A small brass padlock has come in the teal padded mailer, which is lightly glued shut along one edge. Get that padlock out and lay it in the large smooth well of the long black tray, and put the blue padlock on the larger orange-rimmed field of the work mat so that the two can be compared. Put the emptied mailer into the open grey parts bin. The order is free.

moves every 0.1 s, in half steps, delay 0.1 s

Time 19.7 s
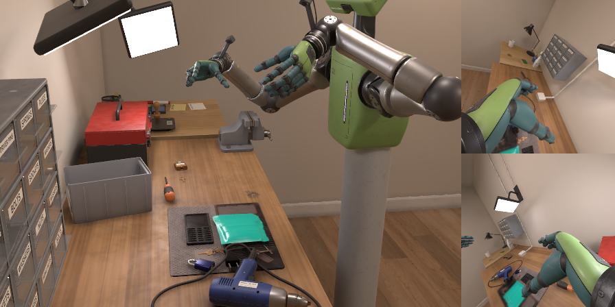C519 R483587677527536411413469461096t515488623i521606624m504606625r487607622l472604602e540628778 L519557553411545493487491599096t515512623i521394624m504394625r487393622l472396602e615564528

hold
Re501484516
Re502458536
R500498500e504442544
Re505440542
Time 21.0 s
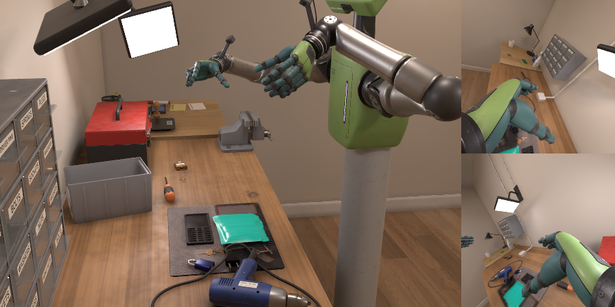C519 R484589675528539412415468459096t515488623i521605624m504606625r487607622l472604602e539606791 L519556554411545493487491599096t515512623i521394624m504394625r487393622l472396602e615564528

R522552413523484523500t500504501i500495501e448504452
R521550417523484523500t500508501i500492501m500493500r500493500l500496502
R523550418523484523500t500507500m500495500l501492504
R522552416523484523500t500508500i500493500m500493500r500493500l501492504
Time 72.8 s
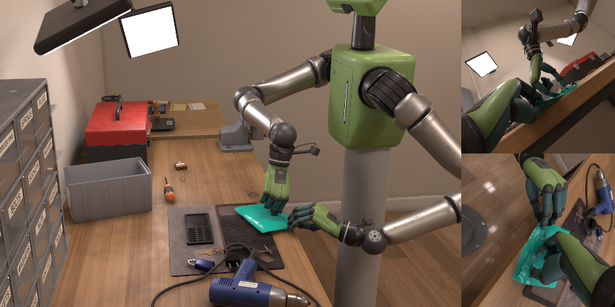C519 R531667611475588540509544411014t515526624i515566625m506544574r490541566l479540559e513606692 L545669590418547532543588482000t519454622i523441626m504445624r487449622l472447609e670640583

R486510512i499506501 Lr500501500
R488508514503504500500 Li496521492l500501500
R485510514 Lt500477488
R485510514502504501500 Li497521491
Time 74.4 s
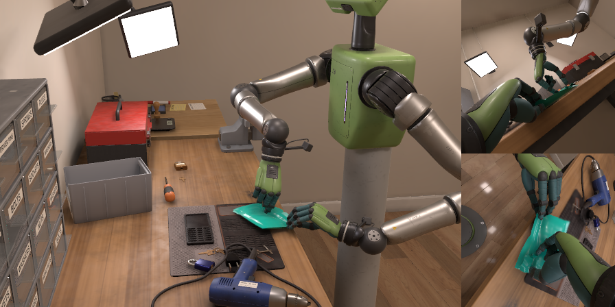C519 R526666616477589540505542410018t515526624i515573626m506543574r490541566l479540559e511605698 L545669590418547533543588482000t519453622i522440627m504445625r487451622l473449609e669640583

R482512512505504503500i499491498
Ri499490498
R482512515i499489498
R483510517
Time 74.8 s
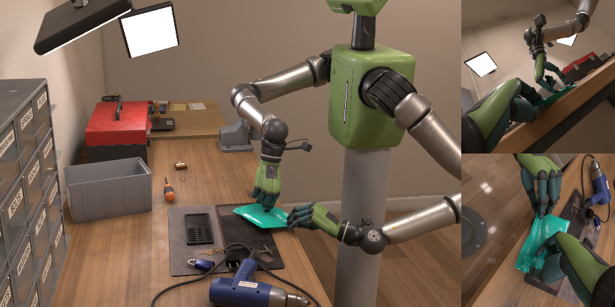C519 R525666616478588541504543410015t515526624i515568625m506543574r490541566l479540559e511605699 L545669590418547533543588482000t519453622i522440627m504445625r487451622l473449609e669640583

R488506514
R488506514
R487508515i499496499
R488506514i499498499
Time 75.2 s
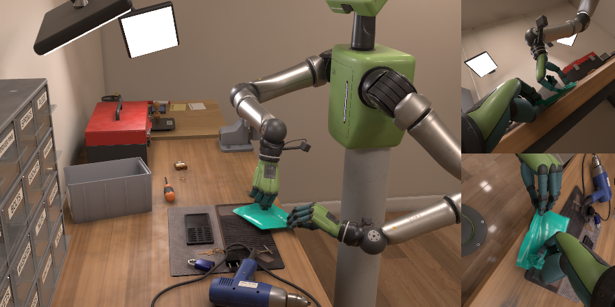C519 R524666618478588542503543410013t515526624i515564625m506543574r490541566l479540559e510605700 L545669590418547533543588482000t519453622i522440627m504445625r487451622l473449609e669640583

R488506514i499499500
R488506514
Ri499499500
Ri499500500
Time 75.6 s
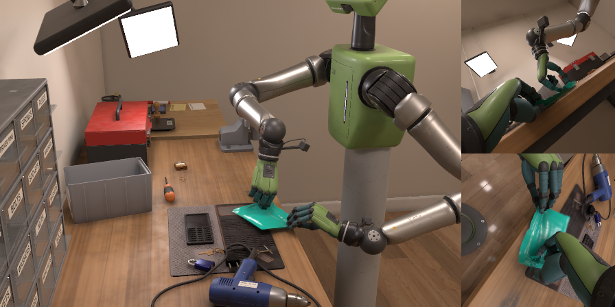C519 R524666619478588542503544410013t515526624i515565625m506543574r490541566l479540559e510604701 L545669590418547533543588482000t519453622i522440627m504445625r487451622l473449609e669640583

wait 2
R491508506506502502500t500505500i500501500
R491508503508504503500
R492510501508504503500i500502500
R492510501508502503500t500504500i499503501
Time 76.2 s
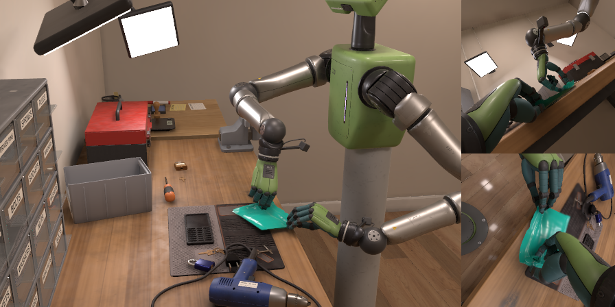C519 R524666619478587544502546411009t515530624i516565624m506544574r490541566l479540559e510604699 L545669590418547533543588482000t519453622i522440627m504445625r487451622l473449609e669640583

R493510500509502501500t500504500i499504501
R494510498509502501500t500504500
R493510500t500504500
R493510500t500505500
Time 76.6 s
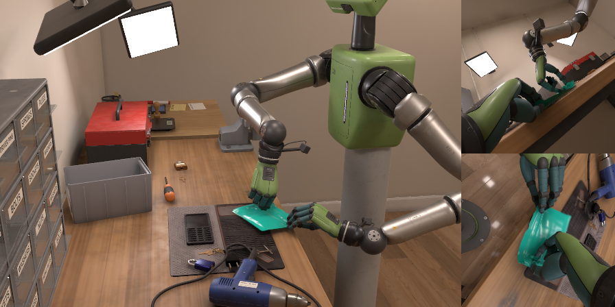C519 R524666617477585548502550413005t515533624i516562624m506543574r490541566l479540559e511603696 L545669590418547532543588482000t519453622i522440627m504445625r487451622l473449609e669640583

R493510500t500505500i499507502
R493512500t500506500
R494510501502502501500t500507499
Rt500507499
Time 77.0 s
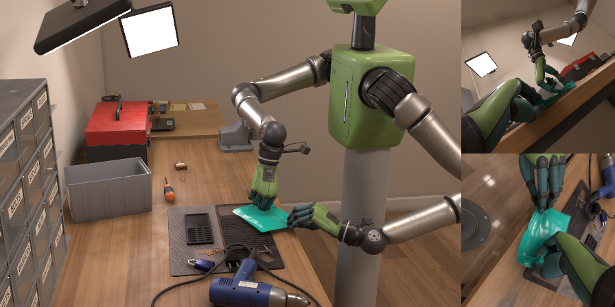C519 R524667617477585548502550413001t514536625i517560623m506543574r490541566l479540559e512604695 L545669590418547532543588482000t519453622i522440627m504445625r487451622l473449609e669640583

Rt501509499
hold
Rt501508499
Rt502508497i499502501
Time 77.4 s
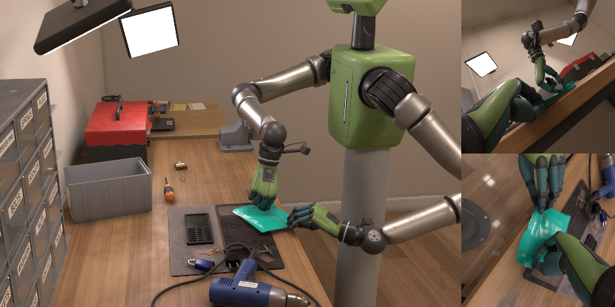C519 R524667617477585548502550413000t514539626i517560623m506543574r490541566l479540559e512604695 L545669590418547532543588482000t519453622i522440627m504445625r487451622l473449609e670640583

Rt502518493i500492498m500500497r500500497l500500498
R494508505t504526488i502484494
R494504508t503524488i502483493m500500497l500500497
R493502510t504523489m500500497r500500497
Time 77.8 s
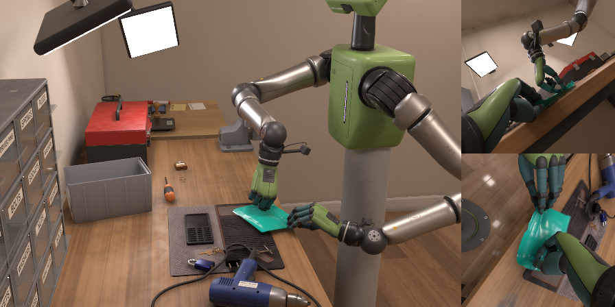C519 R524667617477585548502550413000t514546624i516559623m506544572r491541564l479540558e512603695 L545669590418547532543588482000t519453622i522440627m504445625r487451622l473449609e670640583

Rm500500497l501500498
Rm500500497r499500497l501501498
Rm500500497r499500497l500501498
R494502505m500500497l500500498
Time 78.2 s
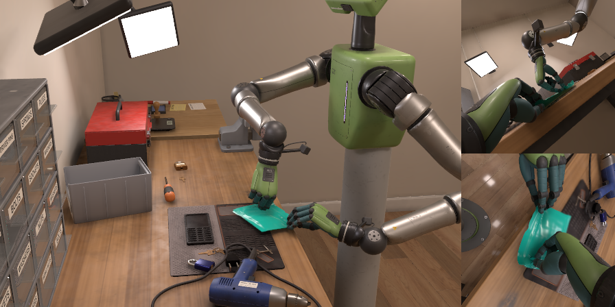C519 R524667617477585548502550413000t514546623i516559623m506544568r490540561l479540555e512603695 L545669590418547532543588482000t519453622i522440627m504445625r487451622l473449609e670640583

Rm500500497r500501497l500500498
R494504505m500500497l500501498
Rm500500497r500501498l500501498
Rm500501498r500501498
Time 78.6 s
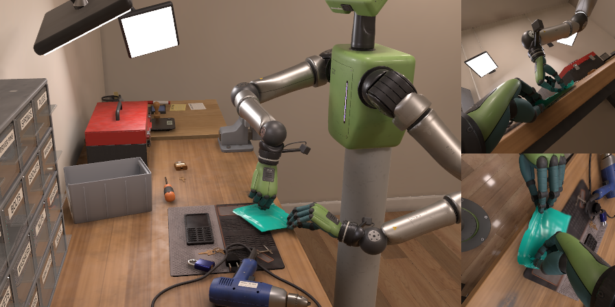C519 R524666617477585548502550413000t514546623i516559623m507544565r490541558l478541552e511603695 L545669590418547532543588482000t519453622i522440627m504445625r487451622l473449609e670640583

Rm500501498l500501499
Rr500501499
R490500508500502503500r500501499
R486496510498502503500
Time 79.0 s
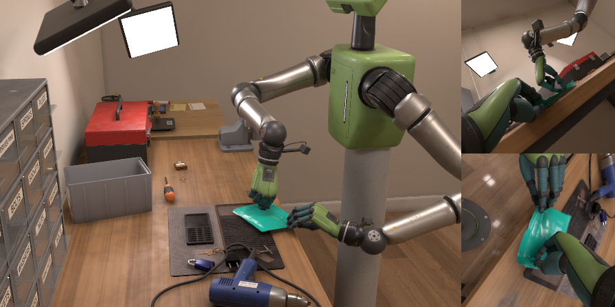C519 R523666617477585548501550413000t514546623i516559623m507545562r490542556l478542551e511603696 L545669590418547533543588482000t519453622i522440627m504445625r487451622l473449609e669640583

R483496510497502505500
R483496510497504505500
R483496510
R483496510498502503500
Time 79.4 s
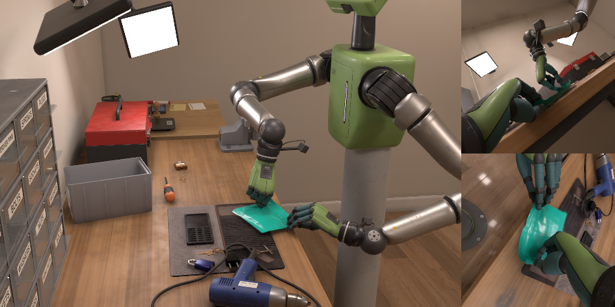C519 R521665619476585546499547412000t514546623i516559623m507545562r490543556l478542551e510602698 L545669590418547533543588482000t519453622i522440627m504445625r487451622l473449609e670640583

R483498510497500505500
R483498510497502505500
R483498510497502505500
R483498510
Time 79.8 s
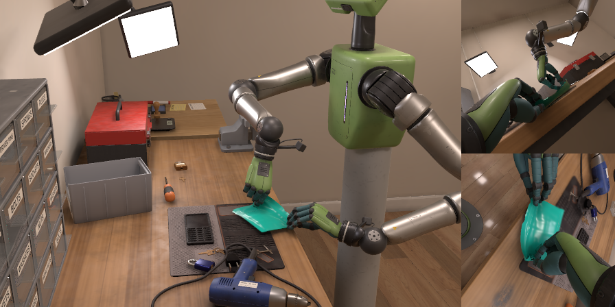C519 R519664619474586544498545411000t514547623i516559623m507545562r490543556l478542551e509602700 L545669590418547532543588482000t519453622i522440627m504445625r487451622l473449609e670640583

R482498512498500503500e496504517
R483498510497500505500
R484498509497502505500
R484498509497502505500
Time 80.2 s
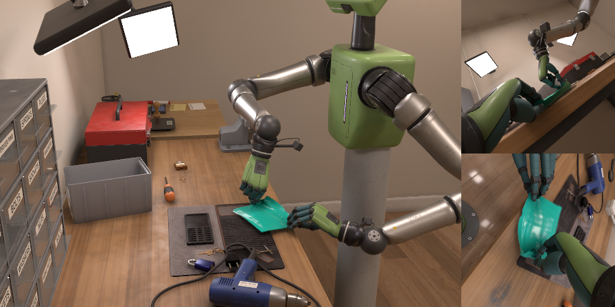C519 R516664621472587541497543410000t513547623i516560623m507545562r490543556l478542551e509602703 L545669590418547532543588482000t519453622i522440627m504445625r487451622l473449609e670640583

R483498510
R482498512498500503500
R488498506498500503500
hold
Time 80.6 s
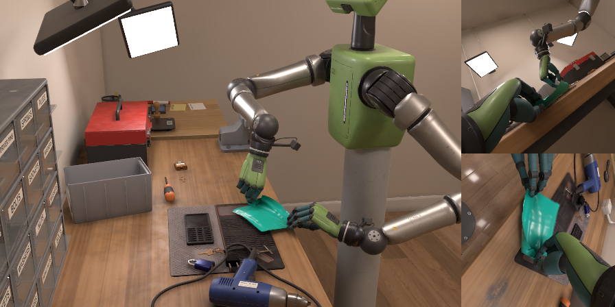C519 R514663622470587539497540409000t513547623i516560623m507545562r490543556l478542551e508602706 L545669590418547532543588483000t519453622i522440627m504445625r487451622l473449609e670640583

hold
R489500505499502502500
R484500506498504503500
R483500507498504506500
